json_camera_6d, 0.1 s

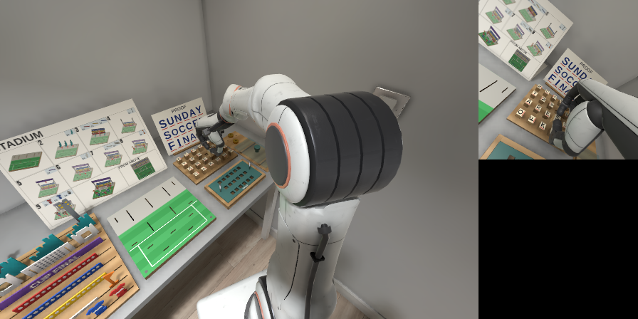R -112 -35 816, -1 71 70, -71 -50 50, 2, tips 25 50 155, 25 83 157, 9 63 90, -14 59 80, -31 59 73. Camera 637, 0 -72 -70
{"arm": {"position": [-0.112, -0.035, 0.816], "rotation": [-0.708, 0.494, -0.505, -0.706, -0.502, 0.500], "gripper": 0.002, "thumb": [0.025, 0.050, 0.155], "index": [0.025, 0.083, 0.157], "middle": [0.009, 0.063, 0.090], "ring": [-0.014, 0.059, 0.080], "little": [-0.031, 0.059, 0.073]}}

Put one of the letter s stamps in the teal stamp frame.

{"arm": {"position": [-0.090, -0.002, 0.784], "rotation": [-0.708, 0.490, -0.508, -0.706, -0.493, 0.508], "gripper": 0.000, "thumb": [0.025, 0.055, 0.152], "index": [0.026, 0.077, 0.154], "middle": [0.009, 0.064, 0.090], "ring": [-0.015, 0.060, 0.080], "little": [-0.031, 0.059, 0.072]}}
